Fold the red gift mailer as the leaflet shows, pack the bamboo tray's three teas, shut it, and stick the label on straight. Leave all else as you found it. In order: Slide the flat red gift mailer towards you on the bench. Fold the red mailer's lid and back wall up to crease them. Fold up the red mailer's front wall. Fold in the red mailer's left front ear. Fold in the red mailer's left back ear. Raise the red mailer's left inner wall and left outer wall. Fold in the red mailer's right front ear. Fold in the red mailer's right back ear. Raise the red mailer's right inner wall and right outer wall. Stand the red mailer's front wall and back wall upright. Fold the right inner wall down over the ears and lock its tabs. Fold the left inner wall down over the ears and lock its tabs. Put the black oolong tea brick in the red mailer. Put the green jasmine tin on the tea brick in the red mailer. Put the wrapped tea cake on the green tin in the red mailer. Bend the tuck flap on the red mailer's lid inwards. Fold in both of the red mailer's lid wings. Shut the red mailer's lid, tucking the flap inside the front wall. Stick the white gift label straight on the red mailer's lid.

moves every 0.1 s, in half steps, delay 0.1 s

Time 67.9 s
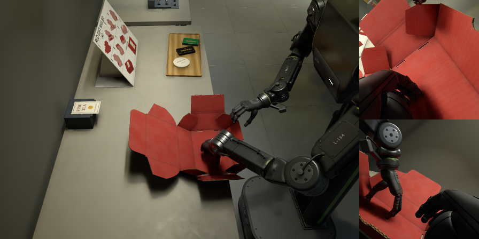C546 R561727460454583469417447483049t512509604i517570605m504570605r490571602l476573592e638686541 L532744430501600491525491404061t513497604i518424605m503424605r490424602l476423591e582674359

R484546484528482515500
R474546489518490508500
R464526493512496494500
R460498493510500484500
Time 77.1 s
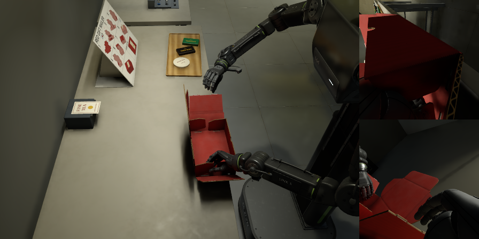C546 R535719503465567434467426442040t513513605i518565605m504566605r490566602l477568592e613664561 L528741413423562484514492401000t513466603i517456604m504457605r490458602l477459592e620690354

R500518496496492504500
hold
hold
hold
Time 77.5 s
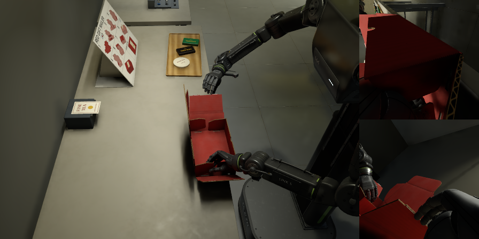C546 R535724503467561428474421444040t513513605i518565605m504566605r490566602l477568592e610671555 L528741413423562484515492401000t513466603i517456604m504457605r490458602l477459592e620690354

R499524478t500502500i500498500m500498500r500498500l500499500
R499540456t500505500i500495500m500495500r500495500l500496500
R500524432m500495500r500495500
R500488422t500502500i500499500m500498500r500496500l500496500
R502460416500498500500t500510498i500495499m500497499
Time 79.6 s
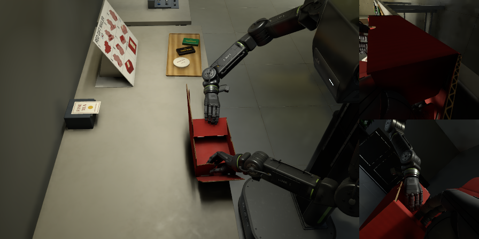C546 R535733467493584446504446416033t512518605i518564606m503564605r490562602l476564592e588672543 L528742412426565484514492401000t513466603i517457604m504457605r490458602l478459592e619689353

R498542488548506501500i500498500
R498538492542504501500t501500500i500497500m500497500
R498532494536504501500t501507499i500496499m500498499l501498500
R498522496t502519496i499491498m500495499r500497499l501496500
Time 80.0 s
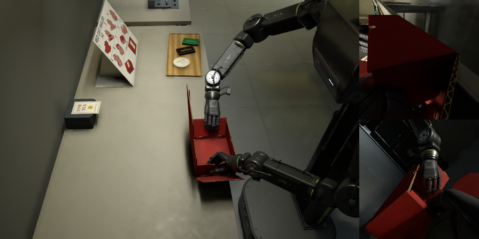C546 R535740466492595470502470405035t512516605i518564606m503564605r490564602l476564592e582667543 L529742412426565483515491401000t513466604i517457604m504457605r490458602l478459592e619689353

R498512500510498500500t503530490i499485496m500492498r500496499
R500504502502496500500t505539481i499479494m500489497r500494499
R500498502500494500500t505532483i499482494r500495499
R500494502500494500500t504530483i499485494m501492497r500495499l500496500
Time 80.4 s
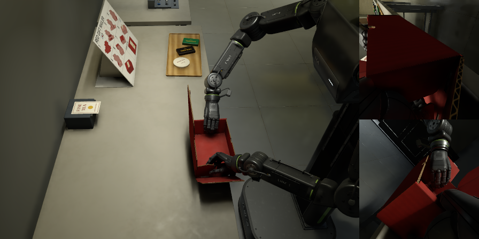C546 R534743466491597479501479402015t513529602i517555604m503557604r490560602l477561592e579665541 L528742412426565483515491401000t513466603i517456604m504458605r490459602l478459592e619689353

R500494502t504529484i500489496m500494499 Lt507462474r500504498l499501500
R500494504498496498500t504528484i500488495r500497500
R500494506t504529483i500486495m500494499l500495499
R500496508i500485494r500498500
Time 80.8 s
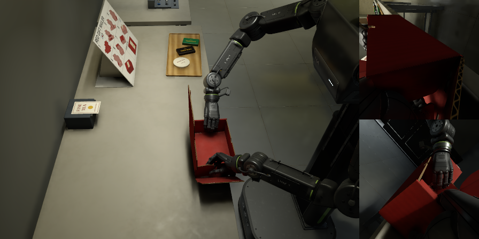C546 R534743467492598480505480402004t513533602i517549603m503551603r490554601l477559592e578664541 L528742411426565484515492401000t513466604i517456604m504458605r489459601l477460592e619689353

R500496508t503528484i501484494m501492497r500498500
R498496506498502500500t503526486
R498496504500502500500t502522489i499487495m500493497
Rt501518492i497491497m500494498
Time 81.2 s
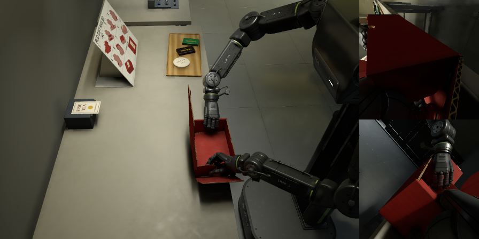C546 R534742468492598480507481402004t513534602i519550604m504551603r490553601l477557591e578664541 L528742411426566484515492401000t513466604i517456604m504458605r489459601l477460592e618689353

Rt500515494i497493498m500495498
Rt499512496
Rt500515494i500491497
Rt502526486i500484493m500491496r500498500
Rt503531482i499482492m500489495r500497499l501498500
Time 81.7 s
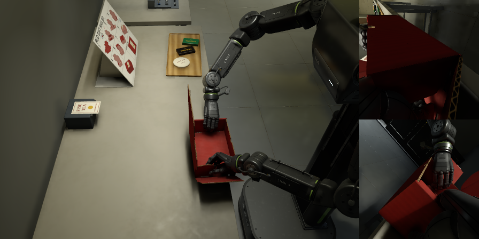C546 R534742468492598481506482402005t513533603i518550605m504551604r490553601l477556591e578663541 L528742412426566483515492401000t513466604i517456604m504458605r489459601l477460592e618689353

Rt504532480i498481491m501489494r500496499
R500496502t504533479i499480490m501487494
Ri501479490r501496499l500498500
R502494502t504533479
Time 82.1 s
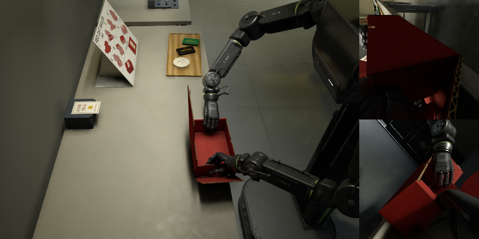C546 R534742468492598481507482402003t513534603i518549604m504550604r489552601l478556591e578663541 L528742412426566483515492401000t513466604i517456604m504458605r489459601l477460592e618689353

hold
hold
hold
R500500500502506500500t503527486i500485494m501490495r500497499
R498502496506508500500t501510496i500495498m500496498r500499500l500499500 Lt506462473m500511494l501501499
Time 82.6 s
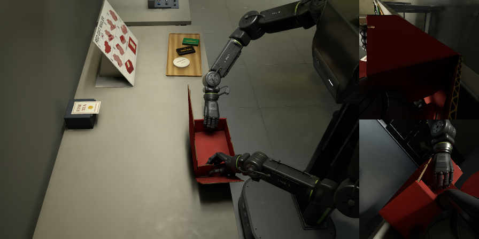C546 R534742468492598481507482402003t512533603i516549604m503550604r490551601l477555591e578663542 L528742412426566483515492401000t513466604i517456604m504458605r489459601l477460592e618689353

R498504494508510500500t500499500i500501500m500501500r500501500l500501500
R498504492508512500500t500499500i500501500r500501500l500502500e492494496
R500502492t500499500i500502500m500502500r500502500l500503500
R502496494504506500500t500499499i500502500m500502500r500503500l500503500
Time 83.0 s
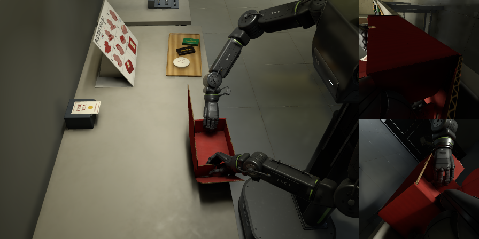C546 R534742467492599486502486401008t512530604i516550605m504551604r490552601l477556591e576662541 L528742412426566483515491401000t513466603i517456604m506458605r489459601l478460591e618689353

R500476496506502500500t500494499i500506500m500506500r500506500l500506500
R498454498510500498500t500487500i501514500m500513501r500511500l500508500
R496434500514498498500t501486500i501514500m500514500
R496426502516498498500t500492501i502512500m500512500r500506500l499504501
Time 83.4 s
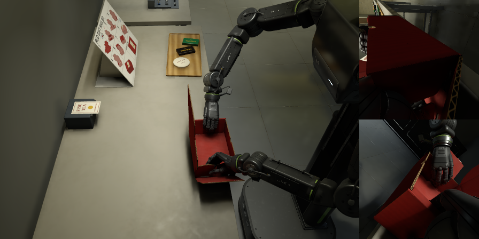C546 R534740467492599489500489401022t512524603i516558605m504559605r490560602l478562591e575659542 L528742412426566483515492401000t513466603i517456604m506458605r489459601l478460591e618689353

R496426502520496497500i501505500r500502500l499500501
R494430504522494495500i501500500m500499500r500501500
R494442516518494496500i500497500m500494500
R495456530514496498500i500496500m500493500r500499500
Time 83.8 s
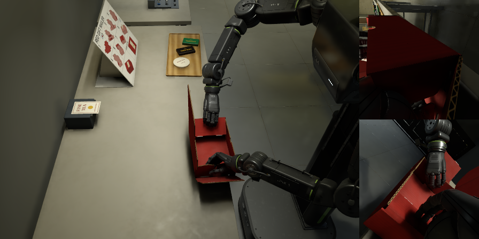C546 R533730467493600497501497400042t512515604i518570605m504570605r490566602l477566592e570649543 L528742412426566483515491401000t513466603i517456604m506458605r489459601l478460591e618689353

R497474528i500496500r500497500
R498486518
Lr502505498
hold
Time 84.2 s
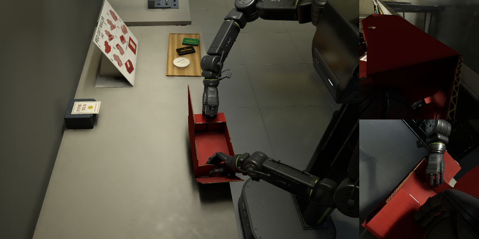C546 R532723472494600504504505400036t512516604i518565605m504563605r490564602l477565592e570644545 L528742412426566483515491401000t514466603i517456604m506458604r489459601l478460591e618689353

Rm500500501 L502512494
hold
Lm499512493r500504498
hold
R502500500494500498500t500494500i500506500m500506500r500506500l500506500 Li498521488m499511494
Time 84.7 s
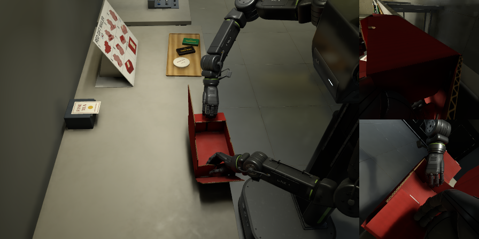C546 R532723472494600504504505400035t512516604i518564605m504563605r490563602l477565592e570644546 L528742412426566483515491401000t514466603i517456604m506458604r491459601l478460591e618689353

R502502506480502499500t500492500i500508500m500507500r500508500l500507500 Lm501509495
R502504510466504497500l500506500
R502504514456504499500i499505500
R502506514454506499500
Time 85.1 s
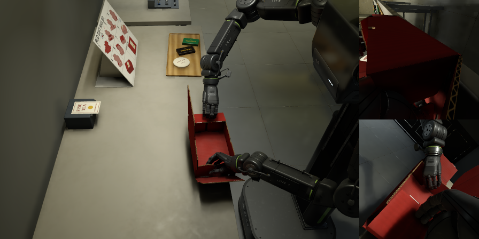C546 R532723472495600499503499400047t512510605i518570605m504569606r490569602l477571592e573646547 L528742412427566483515491401000t513466603i518456605m502458604r490459601l477460591e618689353

R502506514452506499500i500500501
R502508514452506499500i500499500
R502510514452506499500
R502514516452508501500i500498500
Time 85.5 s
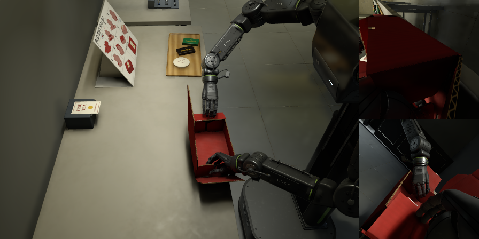C546 R533724474496596471500471404051t512508604i518573606m504570606r490571602l477572592e581655551 L528742412427566483515491401000t513466603i518456605m501458604r490459601l477460591e618689353

R502518516452510501500
R504522514452510503500
R506524510452510503500
R506526504454510505500 Ll499500500
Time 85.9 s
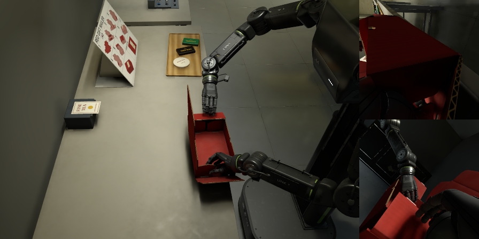C546 R533726475495587450497450413050t512508604i517571605m504570606r490571602l477572592e588664550 L528742412427566483515491401000t513466603i518456605m501458604r490459601l477460591e618689353

R508524492454510505500
R508518484462510505500t500503500i500499500m500499500r500498500l500498500
R507508476t501511499i500495499m500497499
R505500472492502502500t500504500i500496500m500496500r500496500l500497499
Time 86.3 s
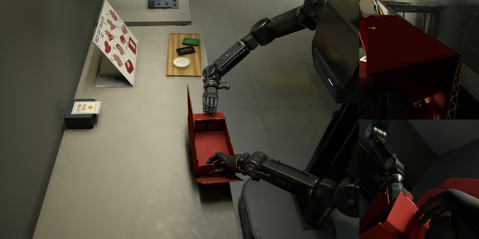C546 R534729475489569429494428431050t512508604i517571606m504570606r490571602l477572592e593674545 L528742412427566483515491401000t513466603i518456605m501458604r490459601l477460591e618689353

R503494472502496504500t501512499i500494500m500496500r500494500l500495499
R501492472506490504500t502525494i500487499m500493499
R501494472510488506500t504538485i500481495m500490497l500498500 Lt505462474i498522487m503510495l501501500
R499494474512488506500t502523491i500488497m500494498
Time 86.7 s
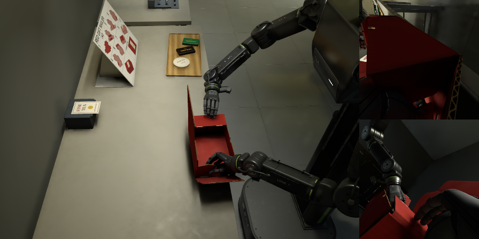C546 R534729471488567426495426433035t513517604i517565605m504566605r490566602l477567591e593675543 L528742412427566483515491401000t513466603i518456605m501458604r490459601l477460591e618689353

R497498474512488506500t500507498i500491498m500491499r500496500l500497500
R495504478516488506500t499494504i500498501m500498501r500498500l500498500
R496512484522488503500t499491504i500504501m500503500r500501500l500501500
R498522486530492501500t499491504m500504500r500501500l500501500
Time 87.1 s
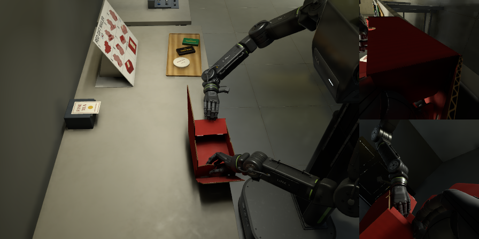C546 R534728468491571430502430428000t515545595i518551603m504555603r490562602l477564591e590674542 L528742412427566483515491401000t513466603i517456605m501458605r490459601l477460592e618689353

R500532484538496499500m500501500r500499500l500499500
R501540480544500499500t498490506i500499500m500498500r500497500l500496500
R501548476548504499500t498488508i500499500m500499500r500499500l500498500 Lm503511494l500501500
R501556476550504501500t498480512i500501500m500502500r500502500l500502500
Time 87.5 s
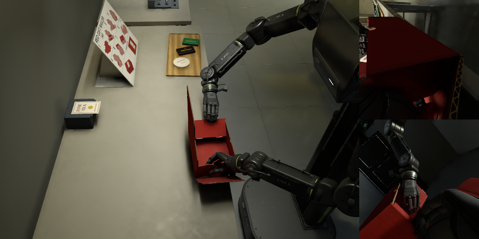C546 R533731467493582443505443418000t516550589i518557604m504558604r490561602l477563591e586670543 L528742412427566483515491401000t513466603i517456605m501458605r490459601l477460592e618689353

R501564476550504501500t497473516m500502500r500501500
R501568476548504501500t497467520
R496502496498500500500t496463524i500494499m500497500r500497500l500499500 L496504496500500500500
Rt496460527i499493499m500495500r500496500 Li499524486r501503499
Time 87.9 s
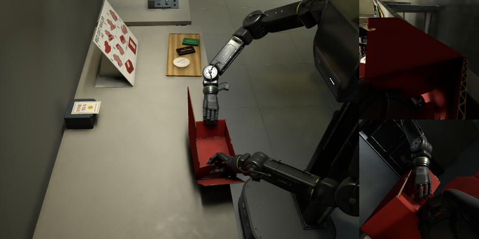C546 R533734467492593464503464407000t518556577i518561604m504563604r490564602l477565591e580664544 L528742412426565483515491401000t513465603i517455605m503458605r490459601l477460592e618689352

Rt497458527i499492499r500496500
Rt497459520
Rt495458517i500495499r500501500
Rt494457516r500501500
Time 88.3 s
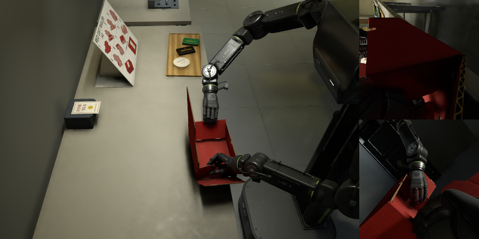C546 R533730466493590457504457410000t519550589i517556604m504558604r490559602l477564591e582665545 L528742411426565484514492401000t513465603i517455605m503458605r490459602l476460592e618689352

Rt493456515
Rt492455514
hold
Rt491455514i500498499
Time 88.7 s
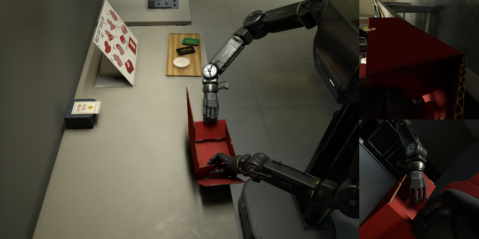C546 R533730466493590457504457410000t519548591i517555604m504558604r490560602l477564591e582664545 L528742411426565484514492401000t513465603i517455605m503457605r490459602l476460592e618689352

hold
Rt490457514m500499500r500499500l500499500
Rt490452512i501504500m500505500r500504500l500505500 L496506496500498498500
Rt490439510i501513502m500512501r500510500l500510500 L498508490500496498500
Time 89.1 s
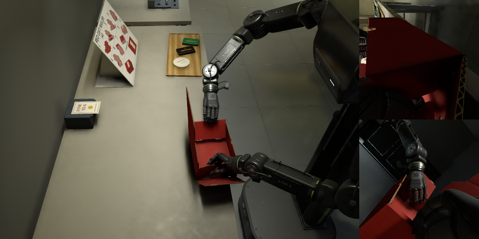C546 R533730466493590457504457410000t519548591i517554603m504558604r490560602l477564591e582664545 L528742411426565484514492401000t513465603i517455605m503457605r490459602l476460592e618689352

R496510502t491437509i501516502r500510500l500508500 L500510482500494500500
R498484498t491435507i500511501m500508501l500504500 L501512478500492500500
R498460500t492435503 L501514478
R498446510t493440499r500501500
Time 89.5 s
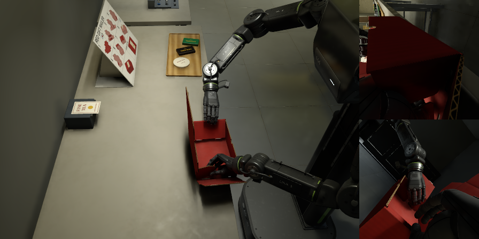C546 R533728466493590457504457410019t517538598i518569605m503569605r490570602l477573592e582663546 L529742410426565482516492402000t513465603i517456605m503457605r490458602l476460592e619689352

R497454528494504498500t495455496
R499456546480510497500t502509501i500501500 Lt506463474i499521488m501512493r500504498
R504478558470514497500t503524505
R504502564462518497500t502522504
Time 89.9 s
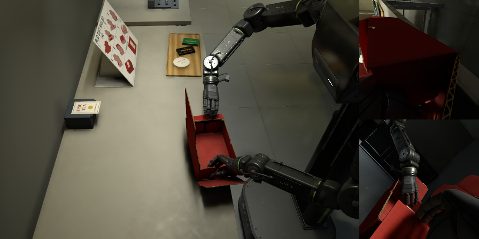C546 R533720469492589455502455411072t511485601i518570605m503570605r490571602l477573592e584659551 L529742408427566481518492402000t513465603i517456605m503457605r490459602l476460592e620689351

R502522560460518499500t501512501
R499538550458518501500
R501548534458516503500
R502554516456514505500
